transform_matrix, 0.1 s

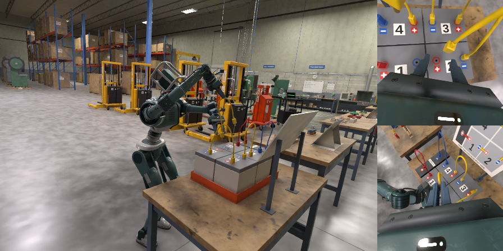R 522 -146 577, 54 44 -72, 64 -77 0, 6. L 519 -92 327, 49 -41 -77, -66 -75 -2, 50. Base. Camera 813 -1450 665, -35 91 -22, 92 38 7
right matrix: 0.554 0.636 0.537 0.522 0.455 -0.772 0.444 -0.146 0.697 -0.001 -0.717 0.577; gripper: 0.006
left matrix: 0.573 -0.658 0.489 0.519 -0.516 -0.753 -0.408 -0.092 0.637 -0.019 -0.771 0.327; gripper: 0.050
base: 0.000 0.000 0.000

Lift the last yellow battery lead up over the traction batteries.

right matrix: 0.531 0.672 0.516 0.537 0.481 -0.740 0.469 -0.139 0.697 -0.001 -0.717 0.547; gripper: 0.000
left matrix: 0.573 -0.658 0.489 0.519 -0.516 -0.753 -0.409 -0.092 0.637 -0.018 -0.771 0.327
